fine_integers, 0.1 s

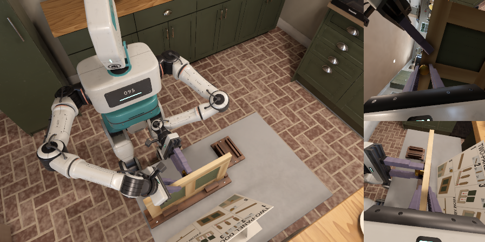R 561 13 259, -2 55 -84, 100 4 0, 19. L 533 76 260, 100 4 0, 2 -36 -93, 32. Base. Camera 848 -90 1171, -50 24 -83, 46 89 -2
56056,1281,25947,-18523,-19239,-5506,1865,53274,7560,25974,-14877,9744,-14540,3155,0,0,0

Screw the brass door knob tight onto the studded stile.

56056,1243,25758,-18514,-19256,-5480,0,53347,7491,25987,-11968,12085,-11421,2526,-21,-10,0
